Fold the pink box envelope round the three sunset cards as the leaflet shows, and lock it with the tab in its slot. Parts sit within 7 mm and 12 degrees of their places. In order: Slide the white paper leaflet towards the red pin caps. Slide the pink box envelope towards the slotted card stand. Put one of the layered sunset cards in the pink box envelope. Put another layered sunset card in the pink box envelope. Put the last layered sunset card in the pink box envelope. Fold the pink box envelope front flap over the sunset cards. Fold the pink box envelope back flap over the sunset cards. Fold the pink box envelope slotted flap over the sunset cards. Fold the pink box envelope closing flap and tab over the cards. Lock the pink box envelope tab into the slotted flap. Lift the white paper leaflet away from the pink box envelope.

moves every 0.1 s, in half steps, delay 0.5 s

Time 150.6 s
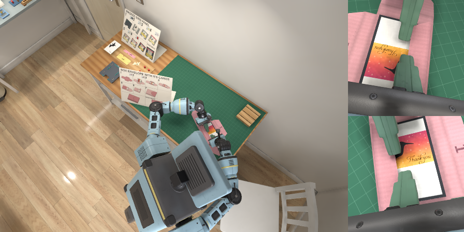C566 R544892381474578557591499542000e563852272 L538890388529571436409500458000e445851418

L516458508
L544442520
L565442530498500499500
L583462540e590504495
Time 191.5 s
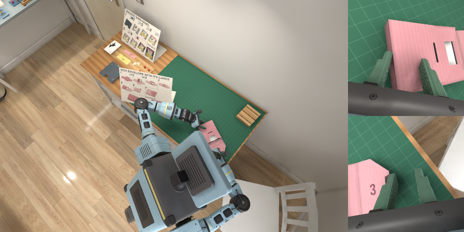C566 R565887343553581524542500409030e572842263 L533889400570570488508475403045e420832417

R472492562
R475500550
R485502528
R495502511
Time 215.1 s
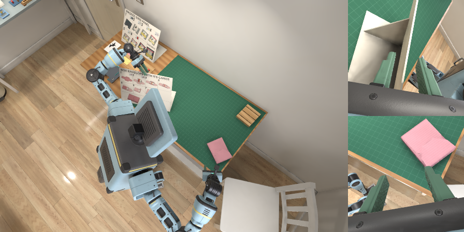C566 R535848316504574567600500494060e490828219 L427833480549568446476451416034e339810464

L500500500
hold
hold
hold
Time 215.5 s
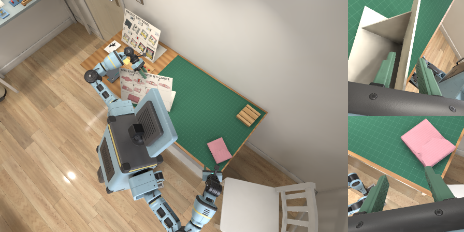C566 R535848316504574567600500494060e490828219 L427836479549568446476451416034e338810463

L501502503502500501500
hold
hold
L500486500
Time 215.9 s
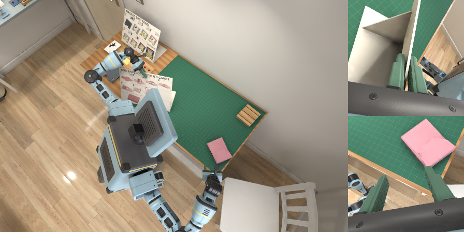C566 R535848316504574567600499494060e490828219 L427836478549569446476451416003e338810463

L500470500
L500462500
L500462500
L500464500
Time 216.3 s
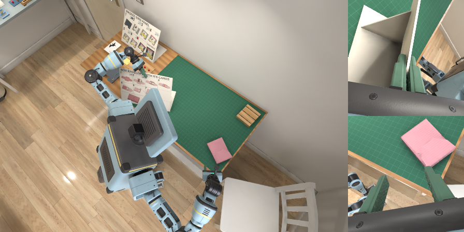C566 R535848316504574567600500494060e490828219 L427836478549568445476450417003e338810463

L500468500
L501480498
L501492498498500499500
hold
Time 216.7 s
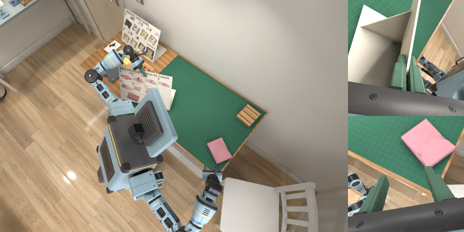C566 R535848316504574567600500494060e490828219 L427830479548570447476452416003e339809464

hold
L509498493498498499500
L521498485e506508507
L535498475499496502500
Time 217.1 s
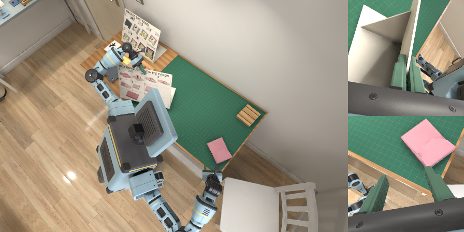C566 R535848316504574567600499494060e490828219 L427825479549569447476452416003e340809465

L549498468499494502500
L560500461498492499500
L567500455498492499500
L570498452498492499500
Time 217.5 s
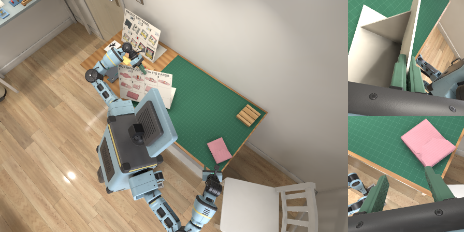C566 R535848316504574567600499494060e490828219 L428825478549569447477451416003e340810465

L574498454498492499500
L574498454498494499500
L573498456498496499500
L573498456
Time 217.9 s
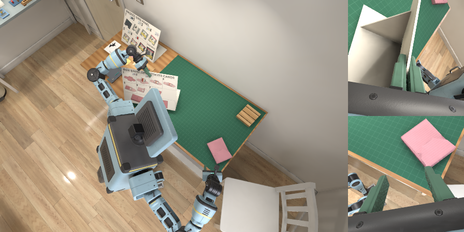C566 R535848316504574567600500494060e490829219 L440825470552569449481451415003e344810468

L575498456498498499500
L575498456e621582541
L577498457e622562524
L577496457498502499500
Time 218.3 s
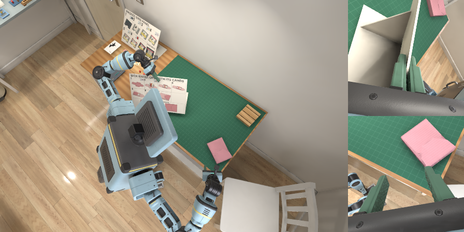C566 R535848316504574567600499494060e490829219 L456825460555569452486451414003e356815476

L575500456
L576500459498504499500
L576498461498506499500
L576498461497506501500
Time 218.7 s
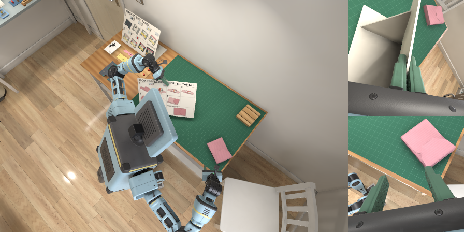C566 R535848316504575567600499494060e490828219 L472825450555569454487452413003e381831485

L575498463498504499500
L575498463498506499500
L570500465498508499500
L558504471498506499500
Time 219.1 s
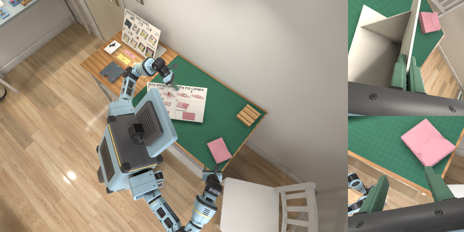C566 R535848316504575567600499494060e490828219 L489825441554569452485452414003e405837484

L546508477498504499500
L529516486
L516524493
L507528498
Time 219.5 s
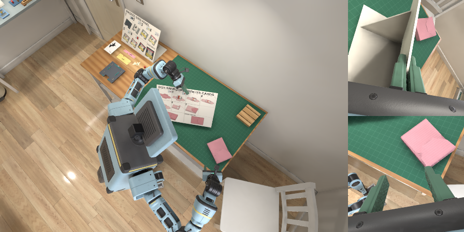C566 R535848316504574567600499494060e490828219 L506825433551569449481451415003e424837479

L500528500
L497516501
L498504499
hold
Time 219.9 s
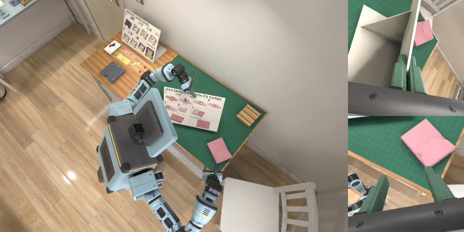C566 R535848316504574567600500494060e490828219 L515828428551569448479451415003e429839476

hold
hold
L501502498
L502504494
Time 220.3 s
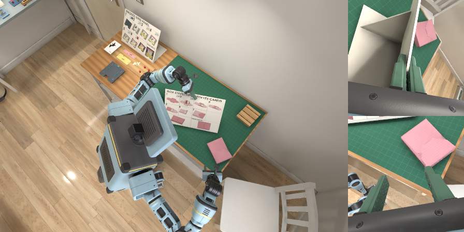C566 R535848316504574567600500494060e490828219 L515833428551569448479451415003e428841476

L503506493
L501508492
L500508494
L501508496
